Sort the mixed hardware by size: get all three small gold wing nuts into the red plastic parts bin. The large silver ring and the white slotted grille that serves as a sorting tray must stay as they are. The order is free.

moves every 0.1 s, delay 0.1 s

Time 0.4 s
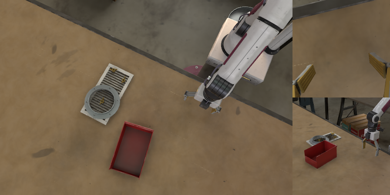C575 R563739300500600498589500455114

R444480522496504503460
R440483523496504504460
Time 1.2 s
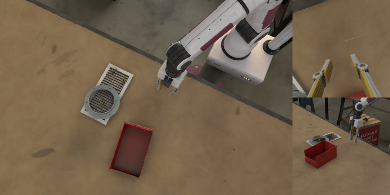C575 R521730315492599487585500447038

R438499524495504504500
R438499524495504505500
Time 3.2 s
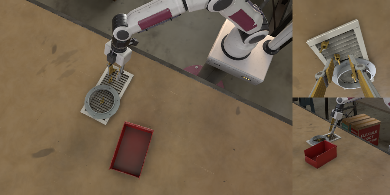C575 R463731333478593471579500439038

hold
hold
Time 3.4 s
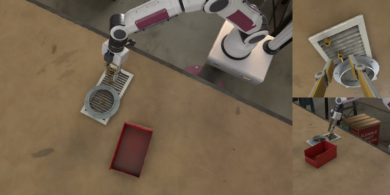C575 R461732333477593470579500439038

hold
R498511497500500501500
R496521494499499501500
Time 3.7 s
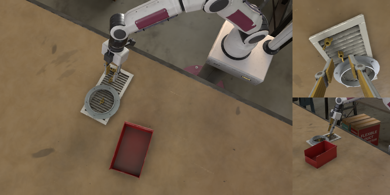C575 R460732333477593470579500438038

R495524493
R495518494
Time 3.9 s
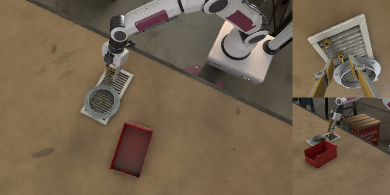C575 R460735332476592470579500439038

R497511496
hold
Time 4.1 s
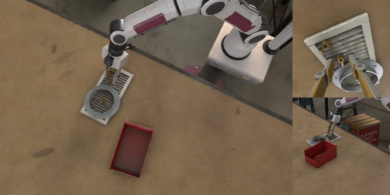C575 R459738331476592469579500439038

hold
R500500500500500500462
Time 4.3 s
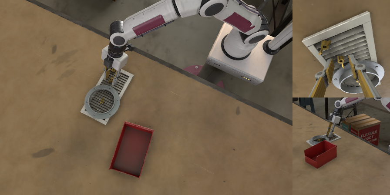C575 R459740331476592469579500439038

hold
R499500500
hold
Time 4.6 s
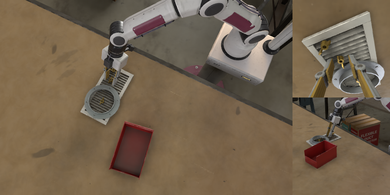C575 R459740331476592469579500439038

R500501500
hold
